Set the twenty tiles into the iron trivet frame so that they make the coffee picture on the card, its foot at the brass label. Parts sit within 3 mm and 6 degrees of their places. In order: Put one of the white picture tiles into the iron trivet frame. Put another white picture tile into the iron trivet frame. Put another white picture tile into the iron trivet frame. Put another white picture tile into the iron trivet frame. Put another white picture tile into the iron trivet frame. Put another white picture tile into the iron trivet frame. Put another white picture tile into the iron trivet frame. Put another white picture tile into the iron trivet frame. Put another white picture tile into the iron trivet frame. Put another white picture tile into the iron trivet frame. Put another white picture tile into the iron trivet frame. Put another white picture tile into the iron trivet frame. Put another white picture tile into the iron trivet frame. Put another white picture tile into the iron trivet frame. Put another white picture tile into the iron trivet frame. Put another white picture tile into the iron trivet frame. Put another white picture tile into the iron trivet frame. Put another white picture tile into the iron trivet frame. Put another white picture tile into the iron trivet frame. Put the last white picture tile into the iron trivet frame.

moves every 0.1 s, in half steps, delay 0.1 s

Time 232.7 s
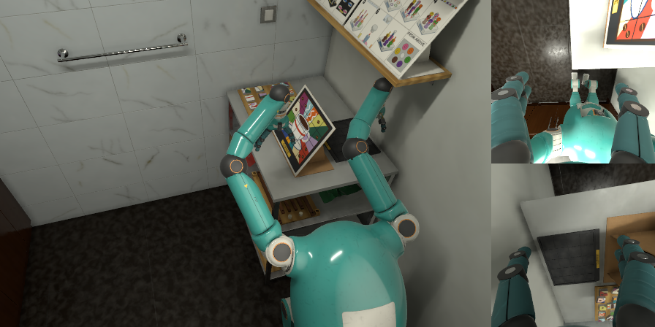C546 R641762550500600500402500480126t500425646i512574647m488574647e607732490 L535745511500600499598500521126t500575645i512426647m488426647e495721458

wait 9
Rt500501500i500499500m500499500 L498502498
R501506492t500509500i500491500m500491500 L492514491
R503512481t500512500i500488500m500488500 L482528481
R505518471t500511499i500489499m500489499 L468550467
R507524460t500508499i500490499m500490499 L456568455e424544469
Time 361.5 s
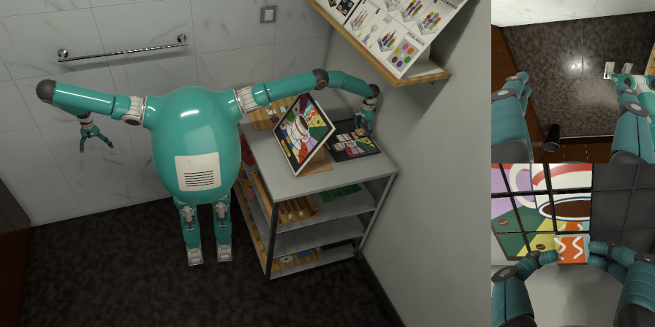C546 R654805599502600493470507595040t500470630i512528631m488528631e585721589 L312827588500600500599500516126t500575645i512426647m488426647e314708544

R501508502498502501500
R503518500500504503500
R502522499
R502516499
R501508502
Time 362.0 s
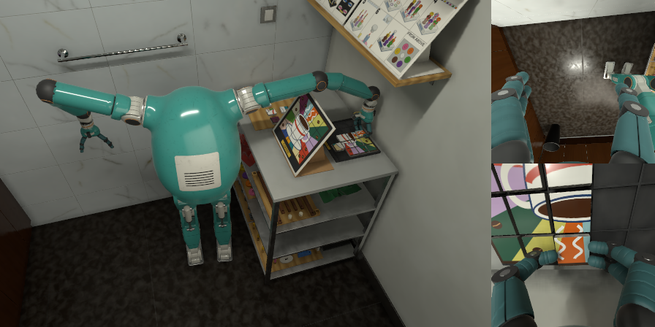C546 R655809599500600493472507596040t500470630i512528631m488528631e585725591 L312827588500600499599500516126t500575645i512426647m488426647e314708544

R500504503
hold
R498502501
hold
hold
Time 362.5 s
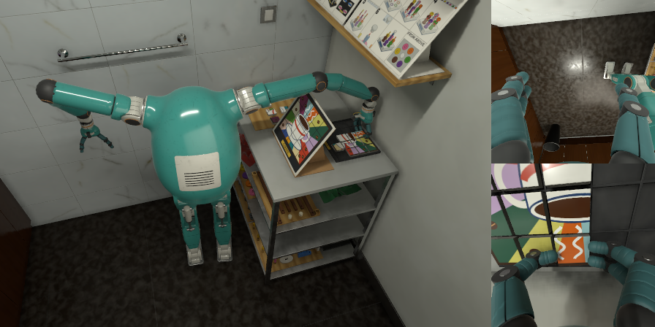C546 R655810600500600493472507596040t500470630i512528631m488528631e585726592 L312827588500600500599500516126t500575645i512426647m488426647e314708544

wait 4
Rt500506497i500495498m500495498
Rt500499500i500499500m500499500
Rt500498500i500502500m500502500e501498489
Rt500497500i500503500m500503500
Rt500497500i500504500m500504500
R498500501
R500494500t500500499
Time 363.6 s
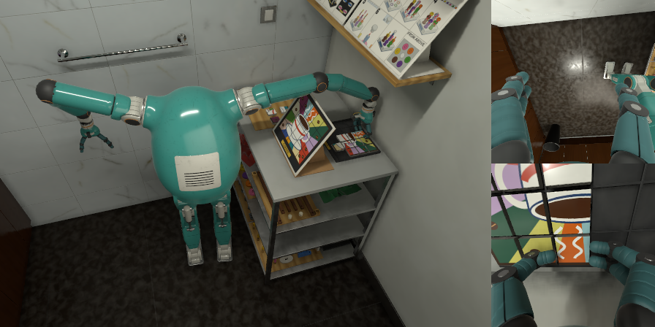C546 R655810600500600493472507596045t500467630i512530631m488530631e585726590 L312827588500600500599500516126t500575645i512426647m488426647e314708544

R500484500
R495474506500498500500
R483470518501496502500
R471474535501492502500
R455482553500488500500
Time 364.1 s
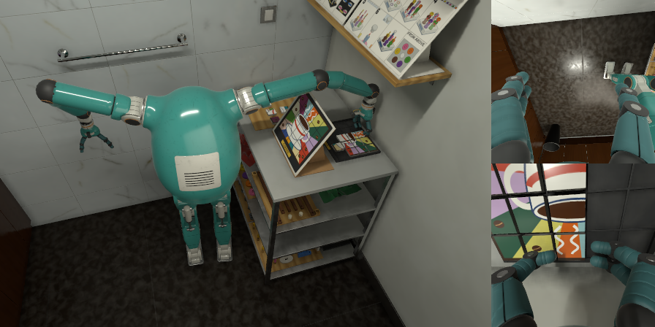C546 R653805601500600493470507595047t500467630i512532631m488532631e585720588 L312827588500600499599500516126t500575645i512426647m488426647e314708544

R439490572500484500500
R426496585503480500500
R421498591503478500500
R419500591501476502500
R417500592501476502500
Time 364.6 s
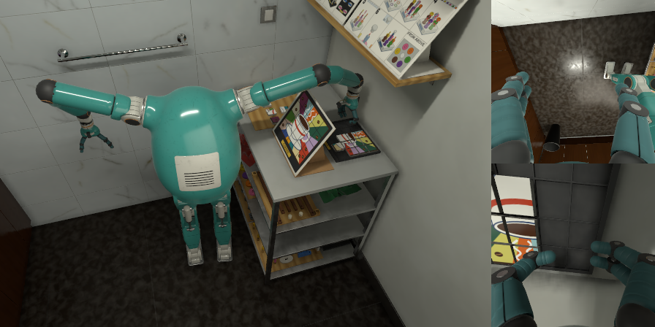C546 R636802620501600494456506590047t500467629i512532631m488532631e583711582 L312827588500600499599500516126t500575645i512426647m488426647e314708544

R417500589501478502500
R413500590501478502500
R415502589501476502500
R413502587501476502500
R412500586501478502500
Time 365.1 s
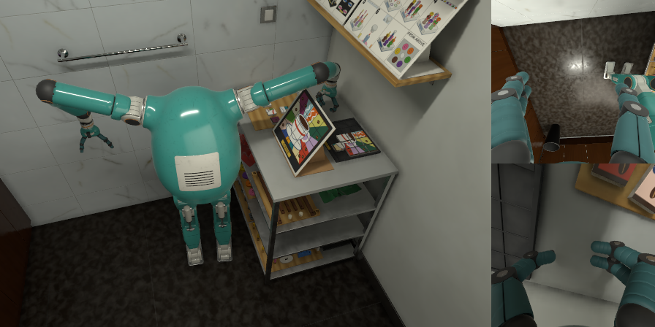C546 R613802645501600495437505577047t500467629i512532631m488532631e583712587 L312827588500600499599500516126t500575645i512426647m488426647e314708544

R411500587501478502500
R412500586501478502500
R411500584501478502500
R411500584501476502500
R410500583501476502500
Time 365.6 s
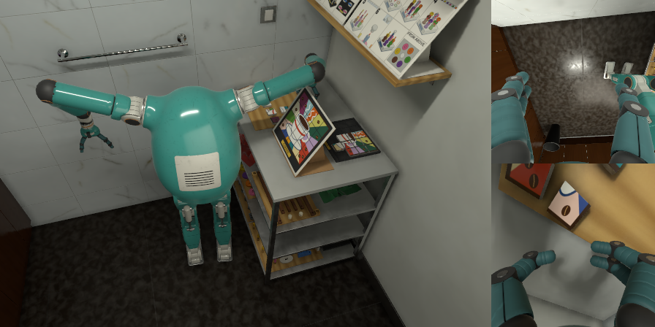C546 R589802668501600496422503562047t500467629i512532631m488532631e581718600 L312827588500600499599500516126t500575645i512426647m488426647e314708544

R410500583501478502500
R408500581501478502500
R406500581501476502500
R412506573503478500500
R423514564503482500500e453520564
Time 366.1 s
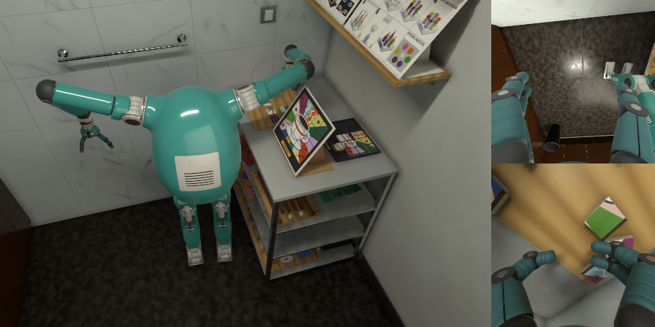C546 R564802690501600497410502543047t500467629i512532631m488532631e572727619 L312827588500600499599500516126t500575645i512426647m488426647e314708544

R442518550501488502500
R462518532500492500500
R478514517500496500500
R492508506
hold
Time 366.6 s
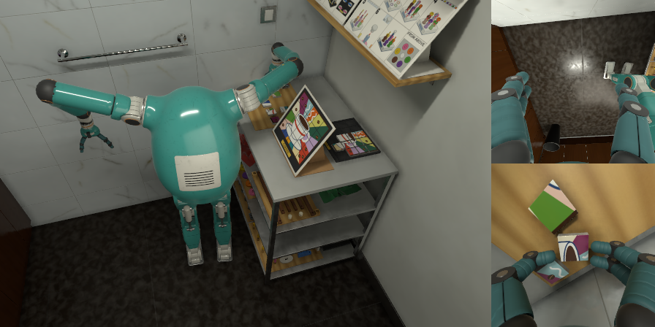C546 R549806702501600498406501533047t500467629i512532631m488532631e563732631 L312827588500600499599500516126t500575645i512426647m488426647e314708544

hold
hold
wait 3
R502510503
R504520505501498502500
R502520503
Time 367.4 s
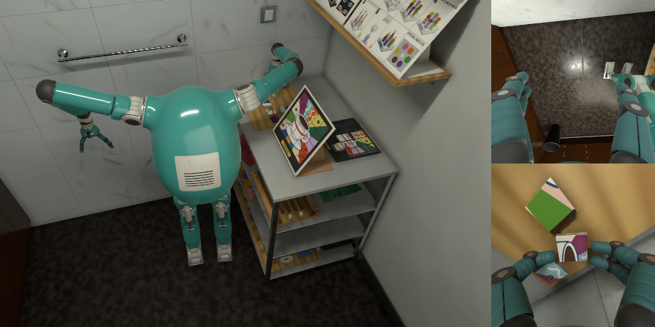C546 R549807702501600498406501534047t500467629i512532631m488532631e562732631 L312827588500600500599500516126t500575645i512426647m488426647e314708544

R501514502
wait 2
R500500500
hold
Rt500503500i500497500m500497500
Rt500511500i500489500m500489500
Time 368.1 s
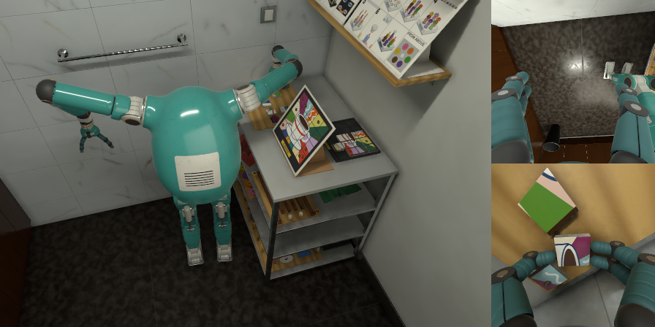C546 R550811702500600499405500533047t500467629i512532631m488531631e562734632 L312827588500600499599500516126t500575645i512426647m488426647e314708544

Rt500503499i500497499m500497499
Rt500503498i500497498m500497498
Rm500499498
Ri500499499
R500496500t500504499i500498500m500498500
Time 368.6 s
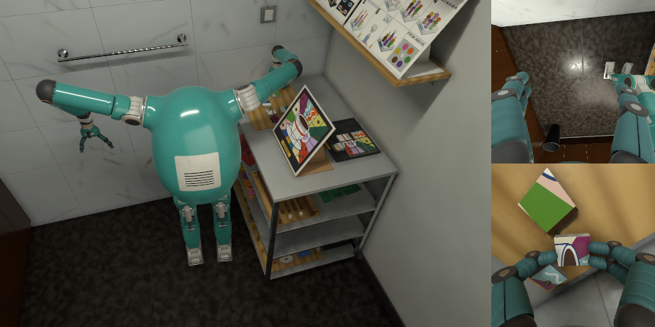C546 R550811702500600499405500533041t500470629i512528630m488528630e562734632 L312827588500600499599500516126t500575645i512426647m488426647e314708544

R500486500t500505499i500497500m500497500
R502474499i500496499m500496499
R509466493502490499500t500506498i500495498m500495498
R521464481500478497500i500494498m500494498
R540472467499460498500t500507497
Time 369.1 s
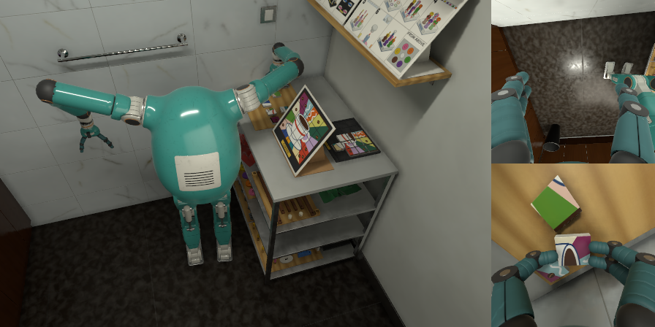C546 R550806702500600499405500530041t500471630i512529631m488529631e563732630 L312827588500600500599500516126t500575645i512426647m488426647e314708544

R554482453500442500500t500508497i500493498m500493498
R566492439500426500500
R575498430499414498500
R576500426499408498500t500509496i500492497m500492497
R578500424500406500500
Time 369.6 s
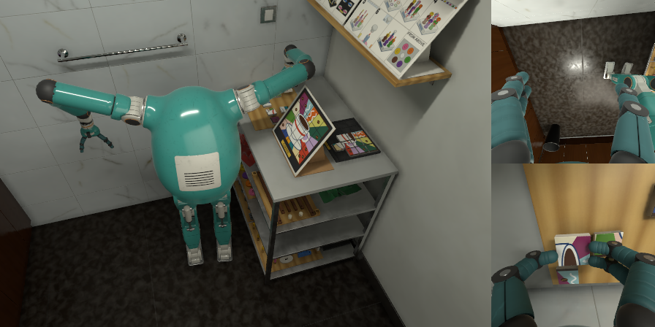C546 R568802686501600499407501465041t500471630i512528631m488528631e574726616 L312827588500600500599500516126t500575645i512426647m488426647e314708544

R578500424502406499500t500510496i500491497m500491497
R577500423502406499500
R576498421502406499500
R576498421502408499500
R573500421500410500500
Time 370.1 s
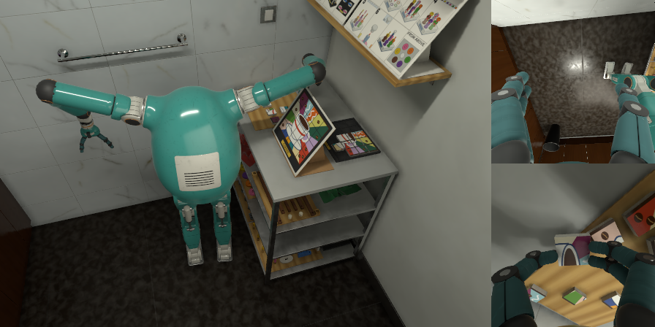C546 R589802665500600502467502406041t500471630i512528631m488528631e582717597 L312827588500600500599500516126t500575645i512426647m488426647e314708544

R573500421500410500500
R570500423502410499500
R566500426502414499500
R566498426501414502500e500488467
R565498424501414502500
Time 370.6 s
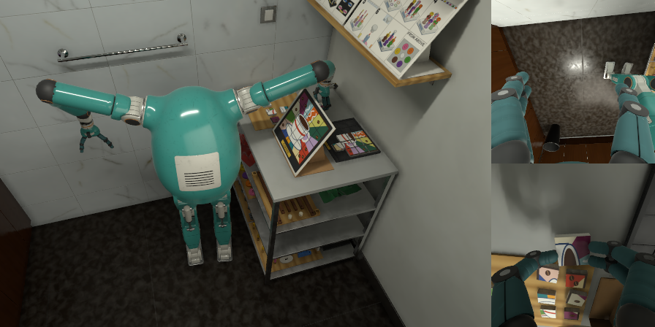C546 R608802644497600502546503411041t500471630i512528631m488528631e582708584 L312827588500600500599500516126t500575645i512426647m488426647e314708544

R564500425501414502500
R564500423500416500500
R564500423500414500500
R562500424500412500500
R560502423498414501500
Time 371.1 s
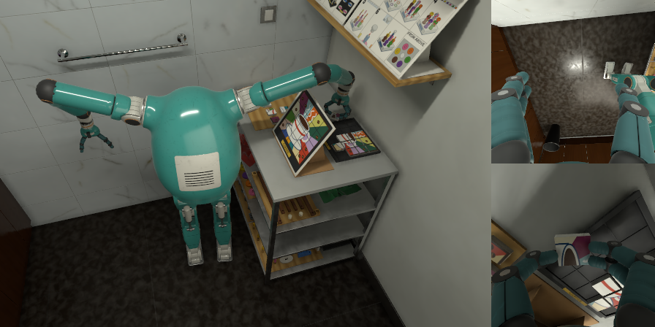C546 R624802626493600501593506464041t500471630i512528631m488528631e582707578 L312827588500600500599500516126t500575645i512426647m488426647e314708544

R555510430498424501500
R544516443498438501500
R531516458500458500500
R519512475500476500500
R509506488500490500500
